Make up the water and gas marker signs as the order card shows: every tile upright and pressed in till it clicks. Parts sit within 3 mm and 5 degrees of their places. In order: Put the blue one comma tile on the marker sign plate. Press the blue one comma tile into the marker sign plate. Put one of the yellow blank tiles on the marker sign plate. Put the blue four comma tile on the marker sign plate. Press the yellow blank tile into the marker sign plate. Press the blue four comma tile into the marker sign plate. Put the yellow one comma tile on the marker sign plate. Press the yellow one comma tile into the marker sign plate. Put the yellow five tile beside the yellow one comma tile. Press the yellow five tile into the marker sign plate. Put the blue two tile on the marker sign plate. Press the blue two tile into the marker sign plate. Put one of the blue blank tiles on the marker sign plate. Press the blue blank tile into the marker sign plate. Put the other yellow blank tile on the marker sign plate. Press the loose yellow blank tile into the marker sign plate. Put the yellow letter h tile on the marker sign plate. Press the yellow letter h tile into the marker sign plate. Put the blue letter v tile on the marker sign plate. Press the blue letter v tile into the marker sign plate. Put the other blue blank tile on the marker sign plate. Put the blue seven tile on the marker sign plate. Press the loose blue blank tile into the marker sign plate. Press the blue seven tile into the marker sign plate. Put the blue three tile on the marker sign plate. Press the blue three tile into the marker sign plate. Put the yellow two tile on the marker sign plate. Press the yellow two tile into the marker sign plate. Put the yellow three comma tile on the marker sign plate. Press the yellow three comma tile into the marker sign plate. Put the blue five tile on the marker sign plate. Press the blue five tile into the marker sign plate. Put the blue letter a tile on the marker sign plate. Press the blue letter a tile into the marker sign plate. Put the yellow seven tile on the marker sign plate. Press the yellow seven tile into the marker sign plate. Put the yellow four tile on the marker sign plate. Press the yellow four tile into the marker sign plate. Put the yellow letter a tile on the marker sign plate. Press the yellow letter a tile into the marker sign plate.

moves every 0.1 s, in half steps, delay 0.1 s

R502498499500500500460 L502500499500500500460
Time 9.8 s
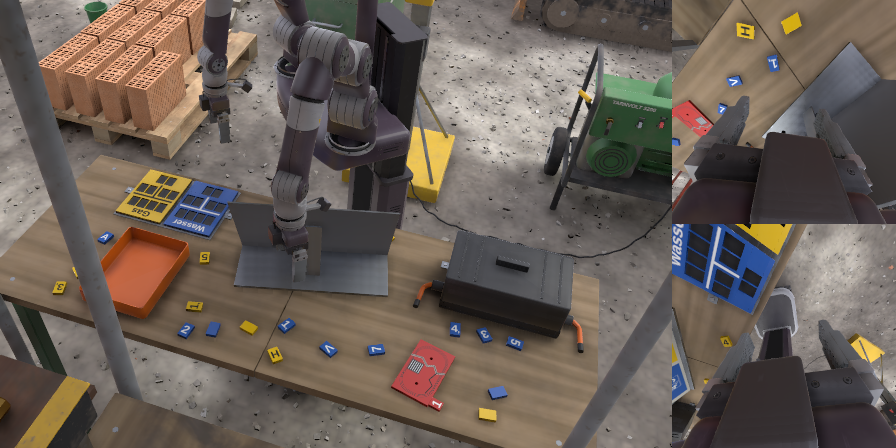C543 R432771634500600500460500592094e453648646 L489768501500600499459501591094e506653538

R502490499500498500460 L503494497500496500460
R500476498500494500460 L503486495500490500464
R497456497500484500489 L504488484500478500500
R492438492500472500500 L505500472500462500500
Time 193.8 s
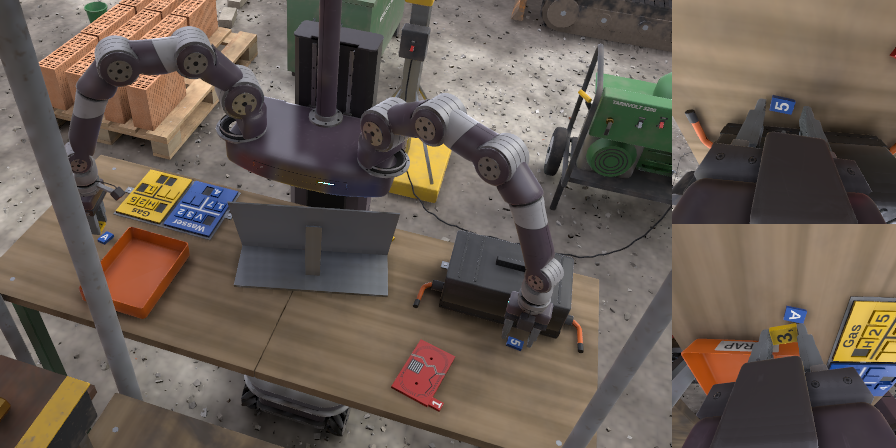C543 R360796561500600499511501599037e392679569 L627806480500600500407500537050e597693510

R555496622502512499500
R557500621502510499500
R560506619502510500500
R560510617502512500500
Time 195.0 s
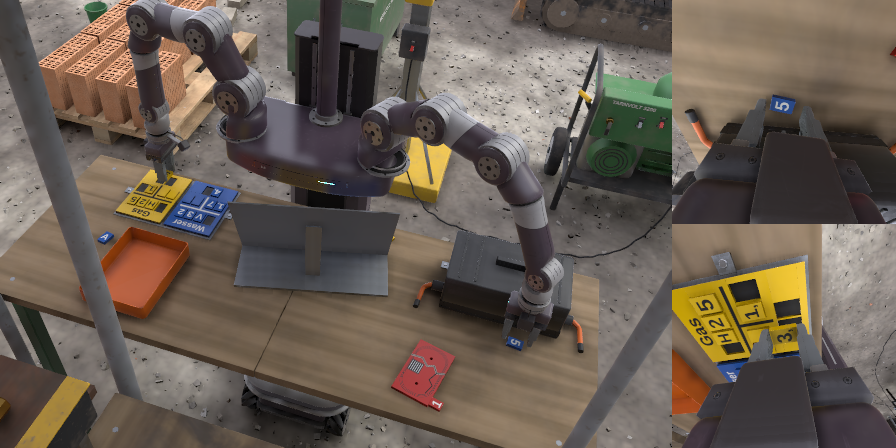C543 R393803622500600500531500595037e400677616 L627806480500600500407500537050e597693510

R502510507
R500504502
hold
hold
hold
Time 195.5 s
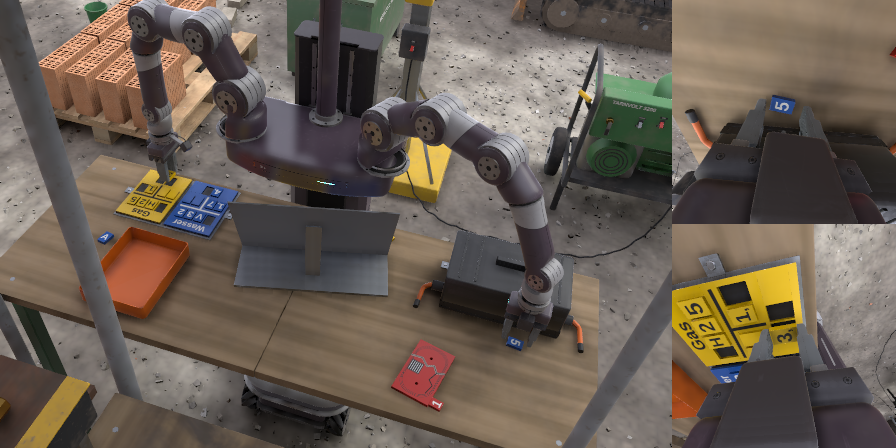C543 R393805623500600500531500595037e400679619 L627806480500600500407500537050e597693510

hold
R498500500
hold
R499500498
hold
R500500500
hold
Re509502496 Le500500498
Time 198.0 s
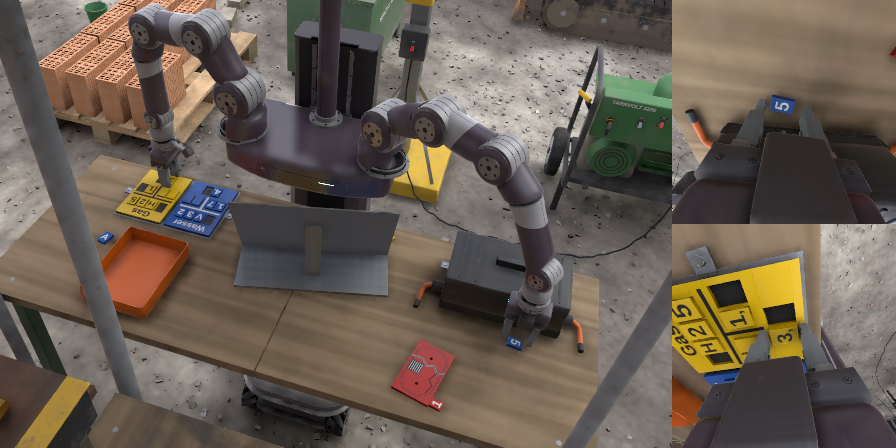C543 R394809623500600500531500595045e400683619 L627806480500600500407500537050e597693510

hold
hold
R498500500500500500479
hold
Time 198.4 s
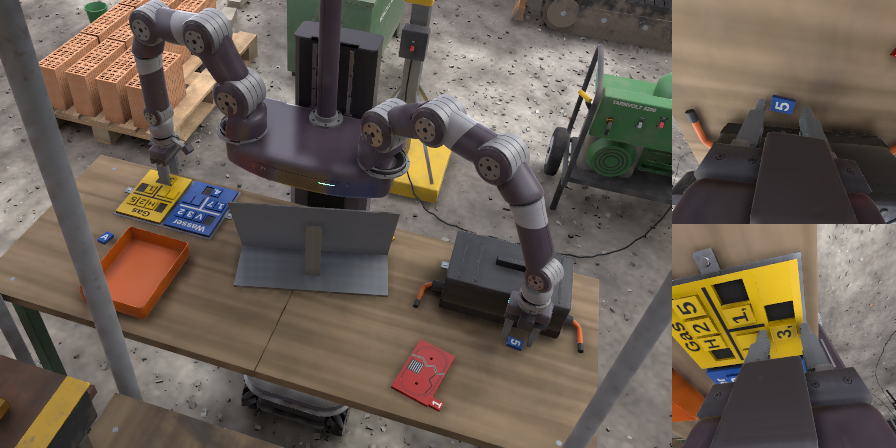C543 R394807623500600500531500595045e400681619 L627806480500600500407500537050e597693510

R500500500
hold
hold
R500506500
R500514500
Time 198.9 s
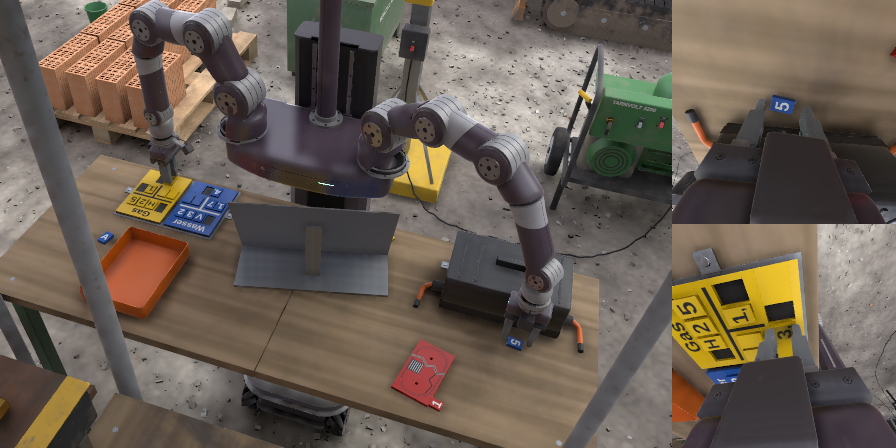C543 R394807623500600500531500595024e400681619 L627806480500600500407500537050e597693510

R500518500
R500516500
R500516500
hold
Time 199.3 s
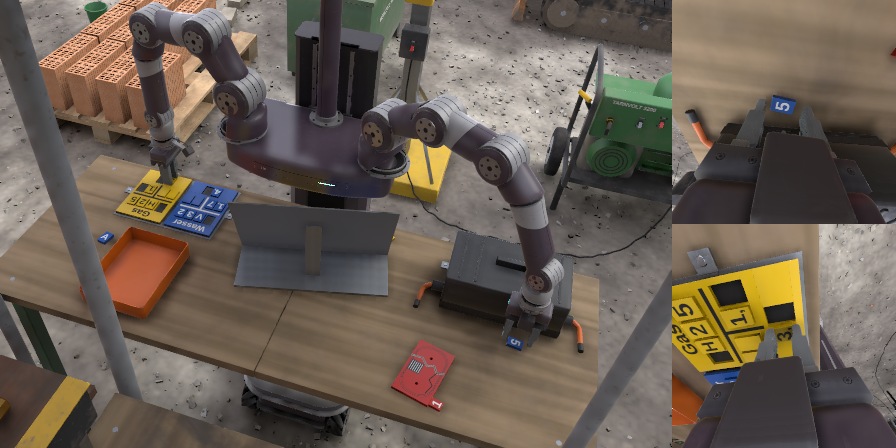C543 R394809623500600500531500595024e400683619 L627806480500600500407500537050e597693510

hold
R498506500 L501510506500506500500
R499498498 L503524511500510500500
R500484490 L504530509
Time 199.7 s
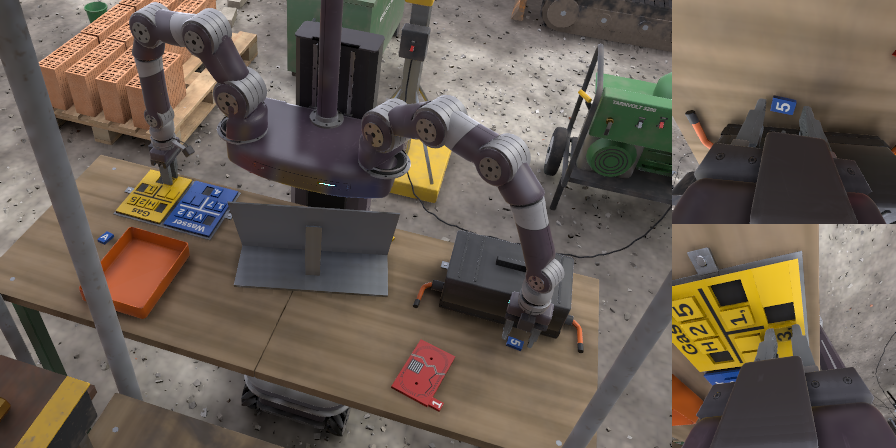C543 R394809623500600500531500595024e400683619 L627807480500600500408500539050e597694510

R502470476500502500526 L501526502500502500500
R503464451 L502518500
R507464428500502500500 L500510500
R507466403500504500500
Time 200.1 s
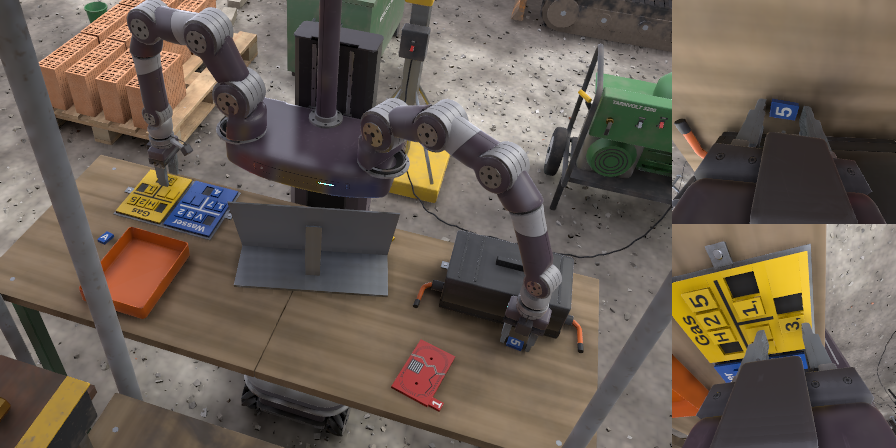C543 R394804617500600500531500595050e400678614 L628813481500600500409500541050e599699510

R509468385 L498500500500500500476
R511470371498506500500
R511470367498506500500 L500498500
R510470365498506500500
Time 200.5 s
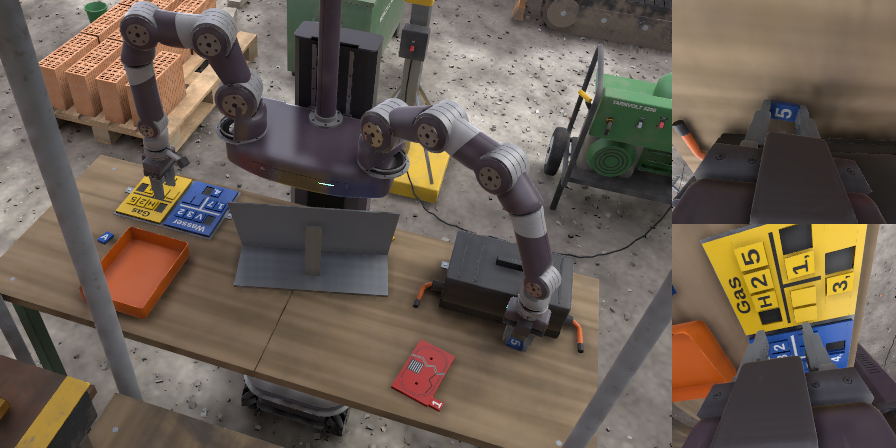C543 R396797594499600501534499594050e402671593 L628813481500600500409500541037e599699510

R510470365499504498500
R514468364499504498500 L498486501
R522466365496506499500 L498474501
R530470365496506499500e554474406 L493462502500504500500e497486503
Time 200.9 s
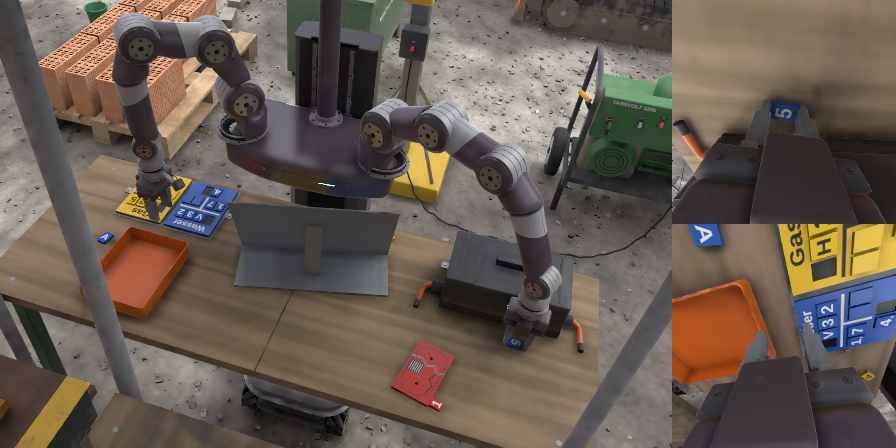C543 R399792566500600502538499593050e404665567 L628812481500600500409500541037e599698510

R535472364496504499500 L484454506500506500500
R535474364500504500500e577490436 L465442508500512500500e481436504
R533476364500506500500e577498446 L448434512500520500500
R536482375498506500500 L428422516500530502500
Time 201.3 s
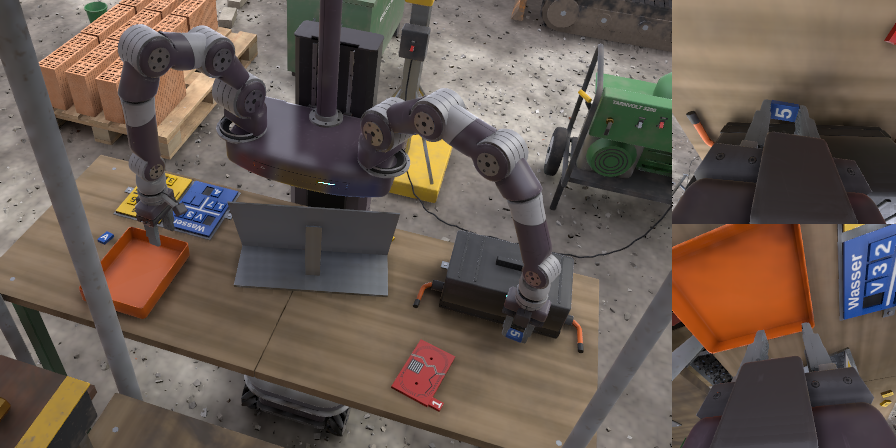C543 R406786537500600501541499591050e417662548 L624803482500600500411500546037e595689511

R533488387496506499500 L413412518500536502500
R527494406 L405412520501540502500
R521496421 L403412520501542502500
R516502442498502500500 L403414520501542502500
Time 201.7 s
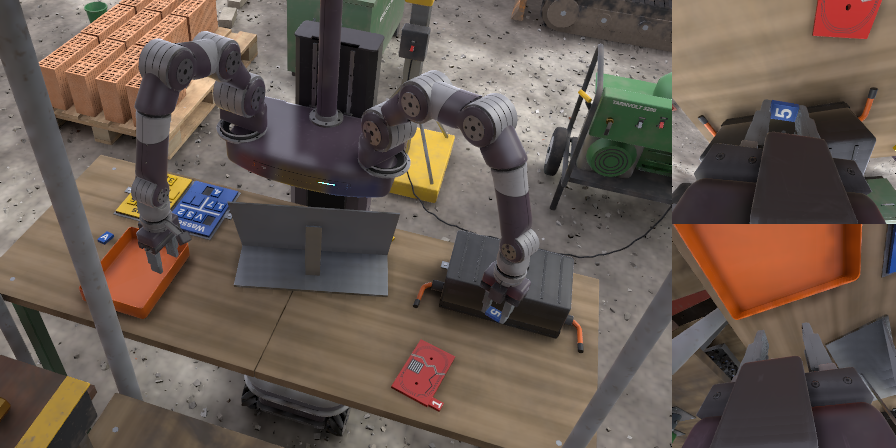C543 R413783513499600501545500589050e427663538 L608786484501600499425501566037e584669514

R511506462 L403414520501542502500
R505506479498502500500 L400416521501542502500
R502504492 L400418521501542502500
L398420521501542502500
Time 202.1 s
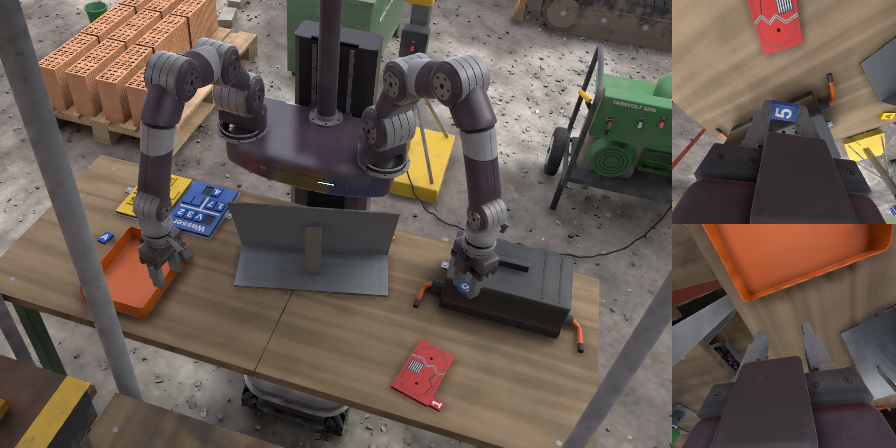C543 R415784504499600501546500589050e430667534 L588769488501600499448501585037e568652522

L398420521501542502500
R500500502 L398422521501542502500
L400422521501540502500
L401422519501542502500
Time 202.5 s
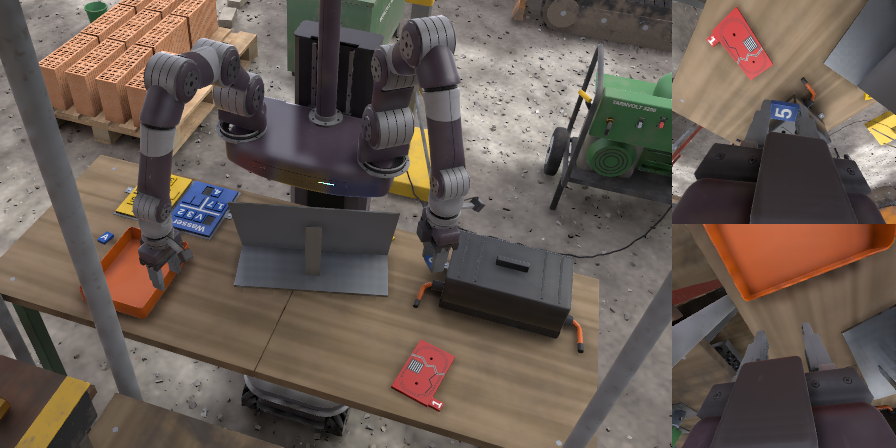C543 R415785504500600500546500589050e430667533 L566752492501600500476501597037e553640535

L401424519501542504500
L405430518501542504500
L413436518501540502500
L426446515501536502500
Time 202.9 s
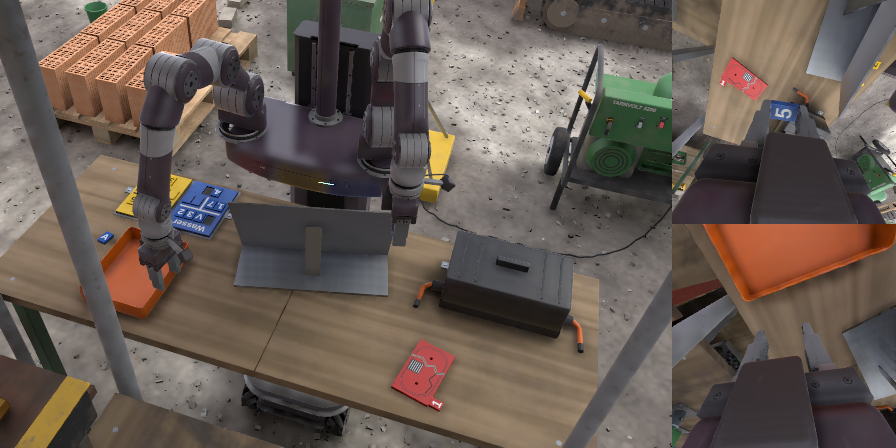C543 R415785504500600500546500589050e429667533 L546736496501600499506501600037e544634550

L439458512501530502500
L455476508501522502500
L468492507501514502500
L483502504
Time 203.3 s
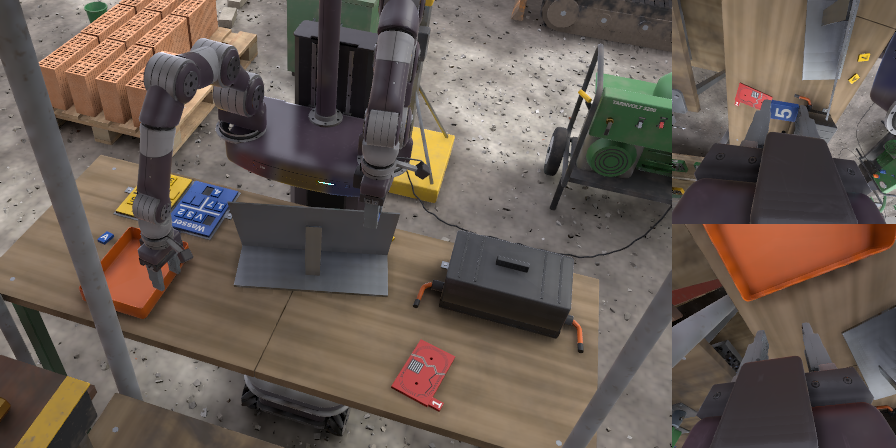C543 R415785504500600500546500589050e429667533 L532728498501600500527500596037e543633556

L495504503500502500500
hold
hold
hold
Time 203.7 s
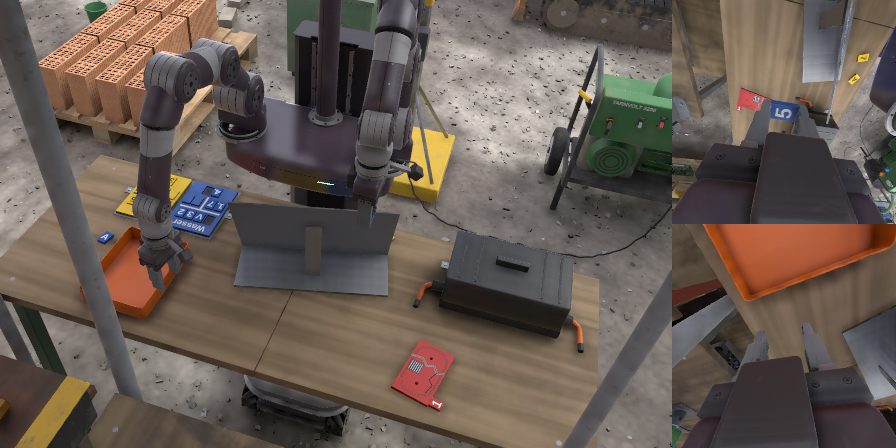C543 R415785503500600500546500589050e429667533 L530729498500600500530500595037e543633556

hold
L500500502
R501498502
R501496504
L501498502
R501498502
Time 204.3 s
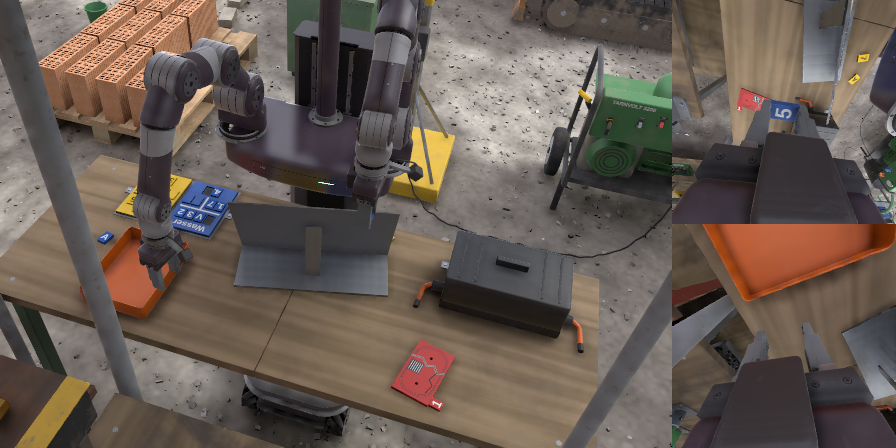C543 R415785504500600500546500589050e430667533 L530729498500600500530500595037e543633556

hold
hold
B497496500
B491490500
B483483499
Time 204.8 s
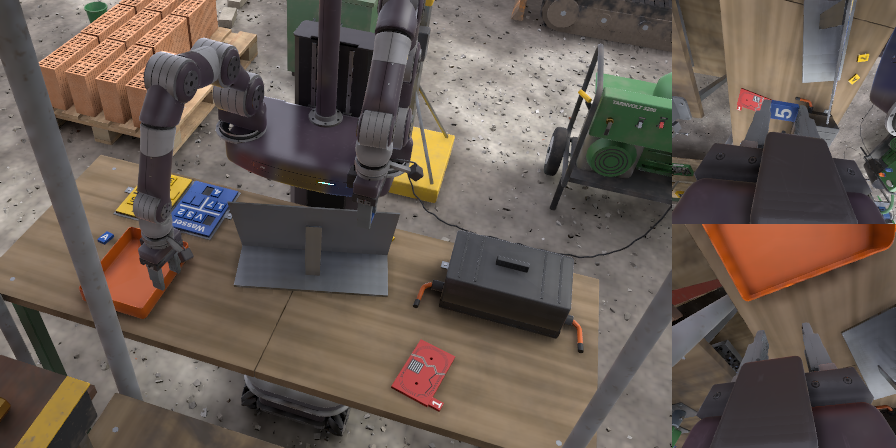C543 R415785504500600500546500589050e429667534 L530729498500600500530500595037e542633556

B476477499
B470470499
B465464499
B461459499
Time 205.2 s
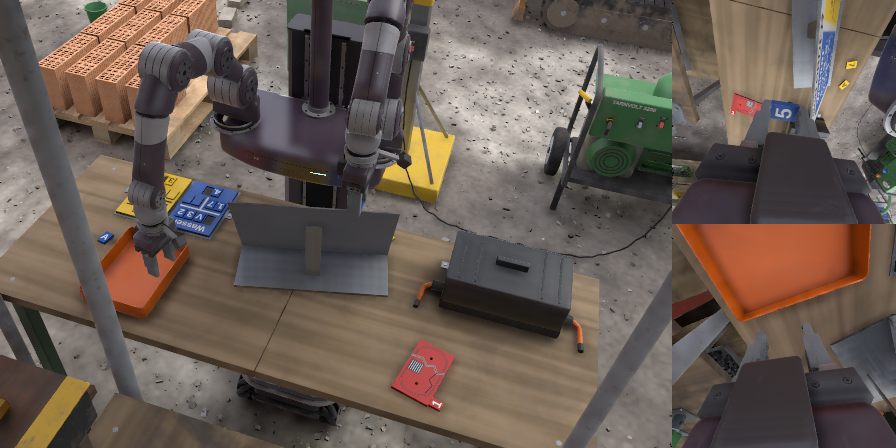C543 R409785516500600500546500589050e423666546 L524729510500600500530500595037e536633568

B457455499
B454453498
B452451498
B451450498
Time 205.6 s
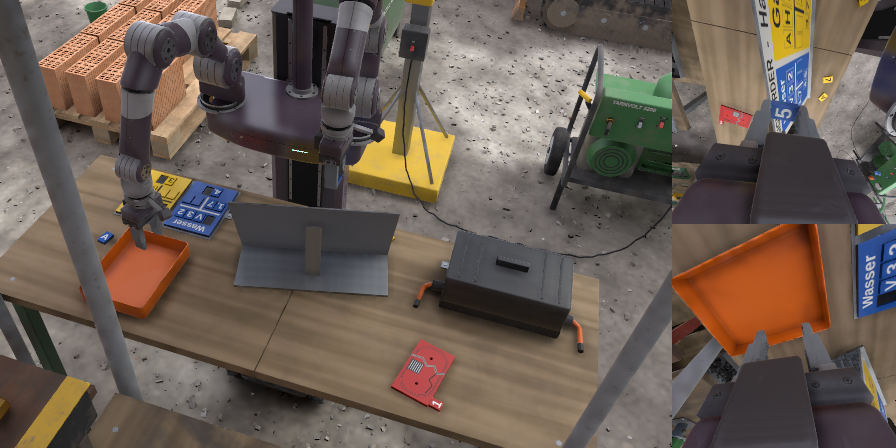C543 R396785539500600500547500588050e411667569 L511729533500600500531500595037e524633590

B451449499
B452451499
B454453499
B457456498
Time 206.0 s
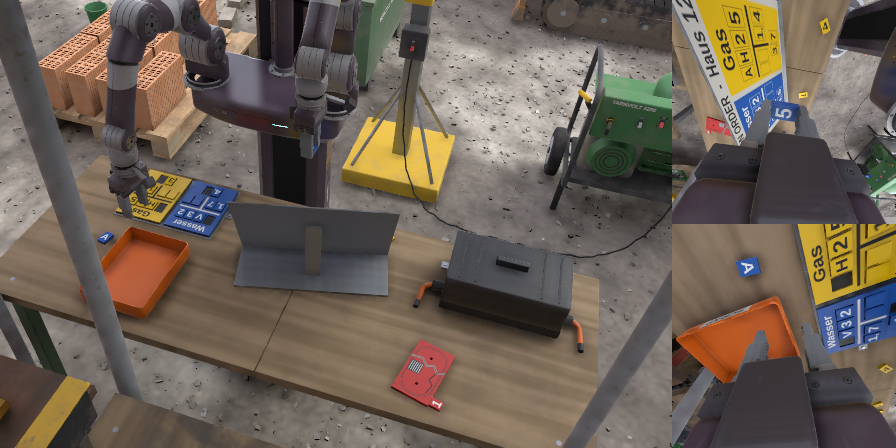C543 R382785566500600500547500588050e397667595 L497728560500600500531500595037e510633616

B462459499
B467465499
B472471499
B477477499
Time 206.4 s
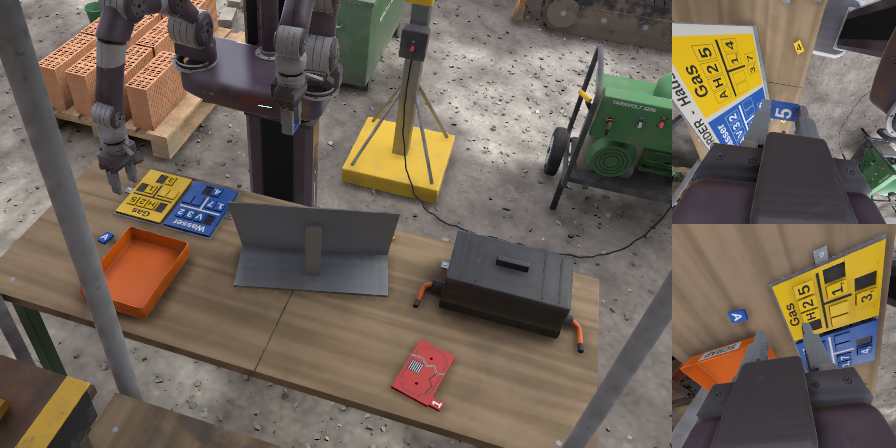C543 R370785588500600500547500588050e385667617 L485728581501600500532500595037e499633637

B484484499
B491492500
hold
hold
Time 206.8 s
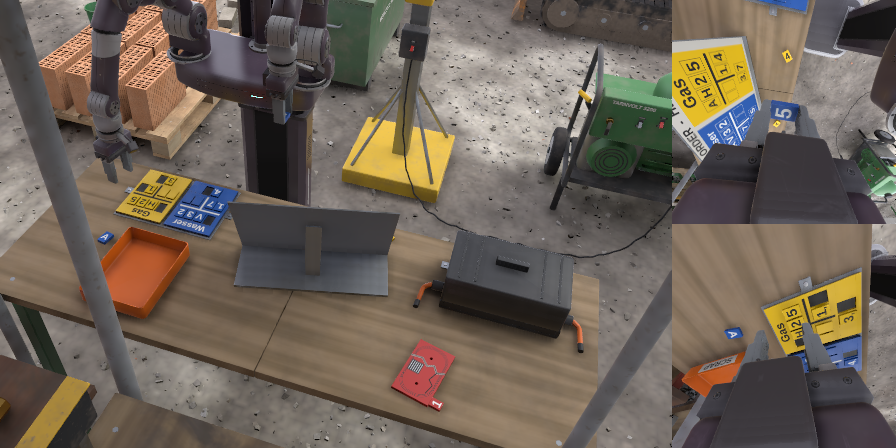C543 R366784598500600500548500588050e381667626 L481728590500600500532500595037e494633647

hold
hold
hold
hold
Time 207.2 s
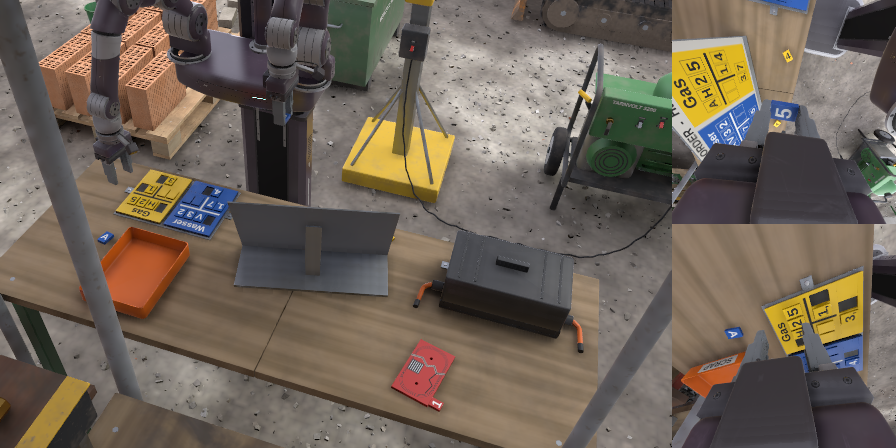C543 R366785596500600500548500588050e381667626 L481729589500600500532500595037e494633647

hold
hold
hold
R500486498 L495492505
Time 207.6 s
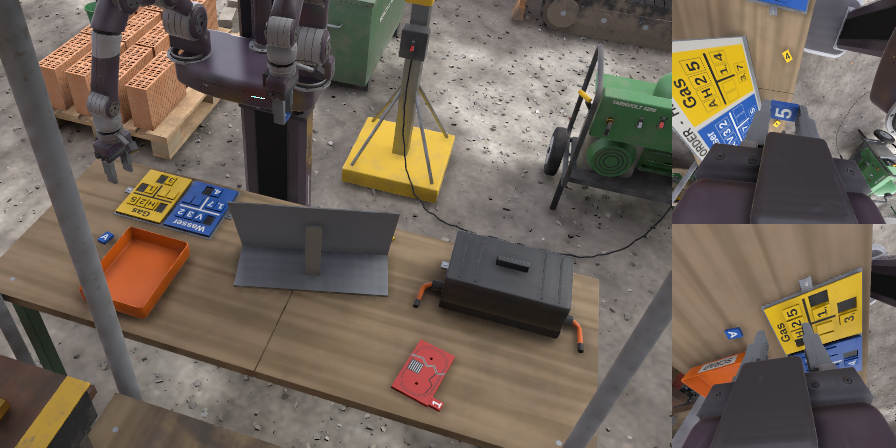C543 R366785597500600500548500588050e381667626 L481729590500600500532500595037e494633647

R498476491 L485488511
R495488470 L472510516e495496497
R490514446 L458540519e487498476
R485536424 L444566519e476506461
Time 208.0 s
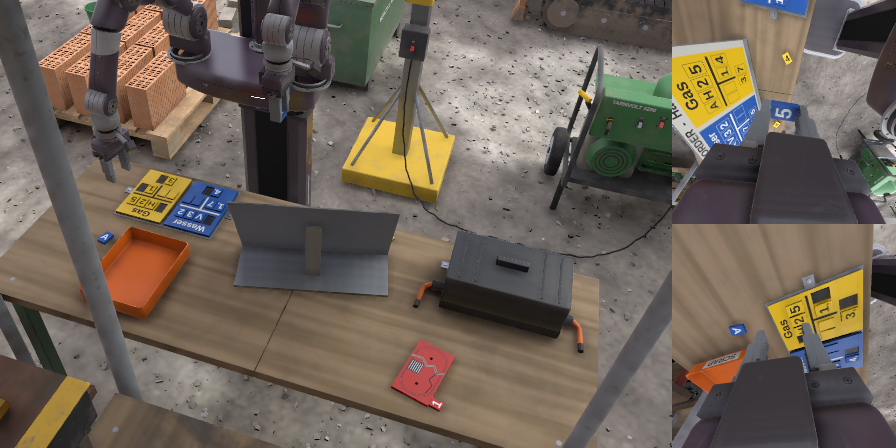C543 R366782594500600500548500588050e381666626 L477728591501600500532500595037e494633647

R482550411 L435580523e466514453
R483556409 L427592528e452522443
R483558416 L425598531e437530436
R486552429 L424600533e423540434
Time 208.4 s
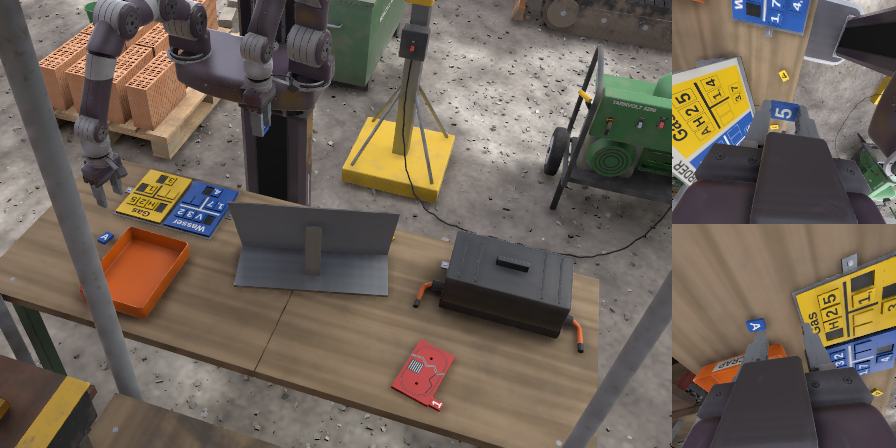C543 R362792576500600501548499588050e380681616 L464745596501600500532499595037e487635637

R491544444 L424600533
R494538464 L425602531
R496532481 L425604531
R499520494 L425604529
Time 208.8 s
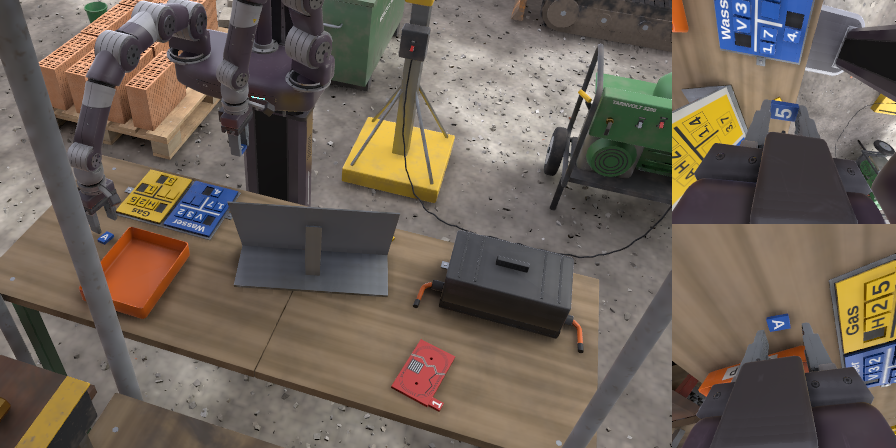C543 R359802564500600501548499588050e379698611 L448767602501600500532499595037e468646624

R500510498 L427604530
L431598529
L436588526
L448576520
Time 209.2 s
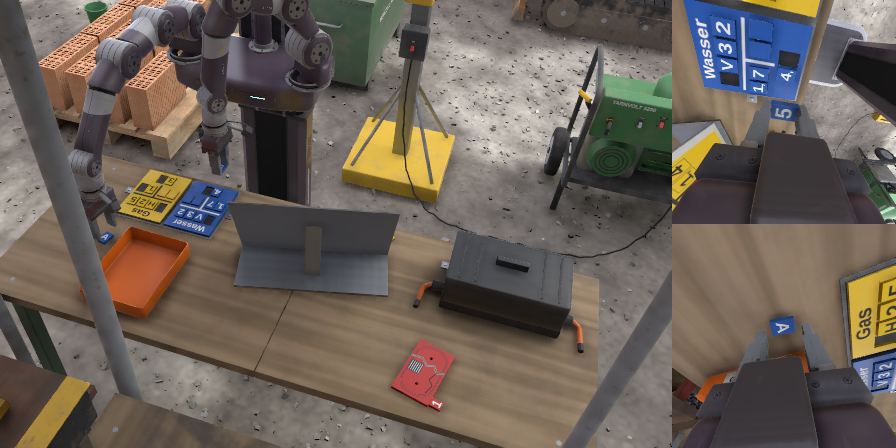C543 R359805563500600500548500588050e379701610 L432789609501600501532499595037e449664620

L461564517
L475550510
L486538507498500501500
L495522503
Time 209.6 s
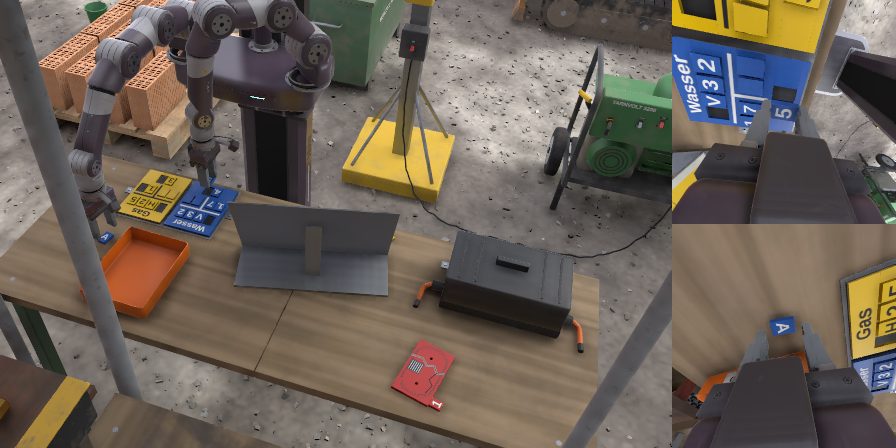C543 R359805563500600500547500588050e379701610 L423803612500600501532499595037e438677620

L500510502
hold
hold
hold
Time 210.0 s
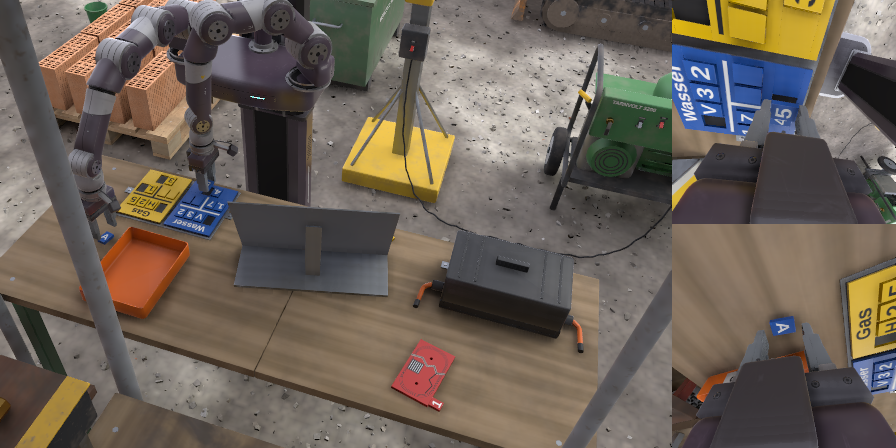C543 R359805563500600500548500588050e379701610 L422806612500600500532500595037e437680620

hold
hold
L504500501
R504496501
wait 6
L502504500502498500500
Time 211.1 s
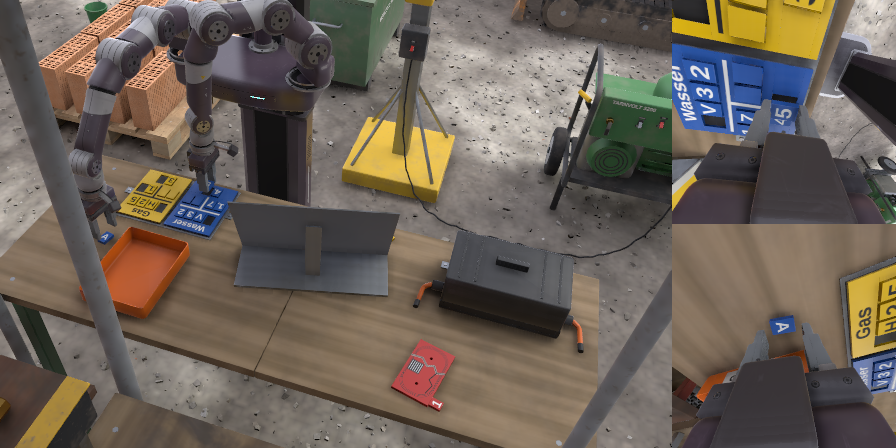C543 R359805563500600500547500588050e379701610 L423806612500600500532500595037e437680620

L502512500
L502516500500498500500
L502516500
L501514502
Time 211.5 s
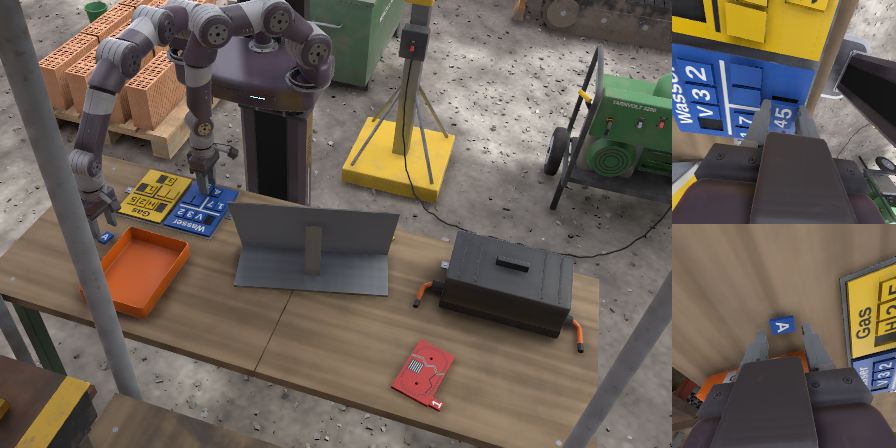C543 R359805563500600500548500588050e379701610 L423809612500600501531499595037e436682619

R501498502 L501510502500500500510
L502506500500500500508
L502498500
L501488502
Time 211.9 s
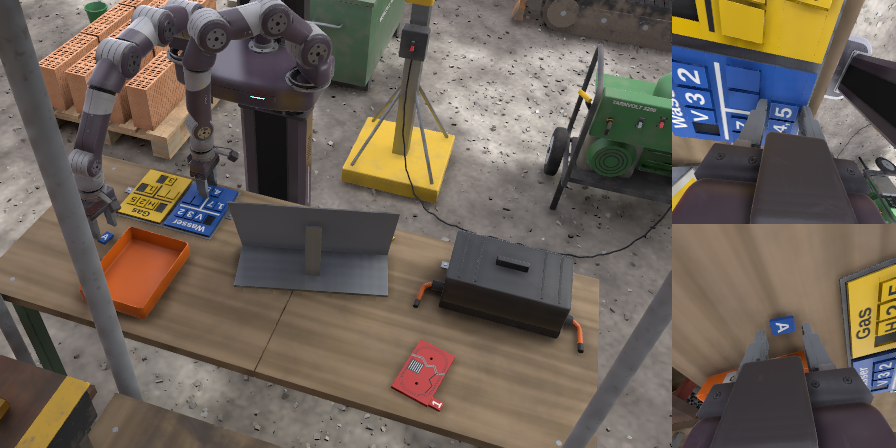C543 R359805563500600500548500588050e379701610 L423811612500600500530500595045e435685619

L500478502
hold
hold
hold
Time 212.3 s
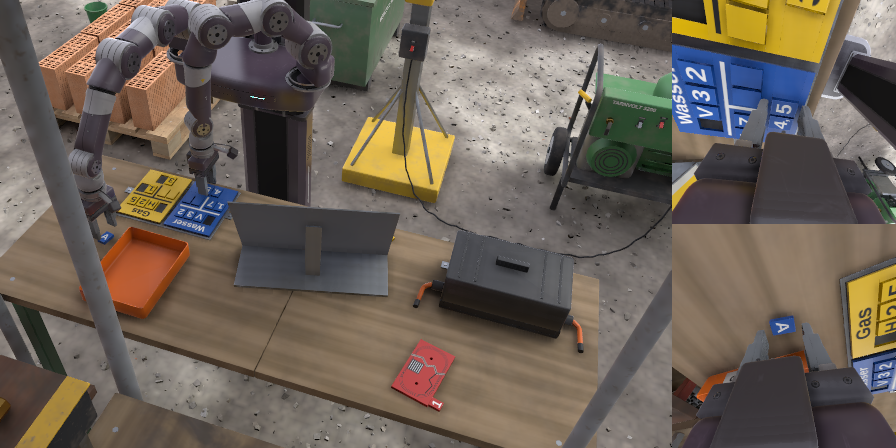C543 R359805563500600500548500588050e379701610 L422808612500600500530500595045e436682620

L502498500500500500479
hold
hold
hold
